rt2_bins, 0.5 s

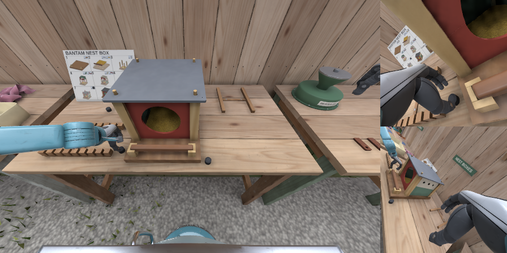R 356 -396 369, 21 15 -97, 80 55 26, 65, tips 15 7 124, 23 87 125, 6 87 125. L 464 315 59, 1 -1 -100, -96 -28 -1, 41, tips 15 -19 124, 24 -75 126, 7 -74 125. Base. Head 0 48. Camera 140 0 532, 67 0 -74, 0 -100 0

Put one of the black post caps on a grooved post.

0 128 128 128 128 127 129 84 128 128 128 128 128 128 128 128 128 127 130 118 128 130 132 147 128 128 128 128 128 128 128 128 128 128 128 128 128 128
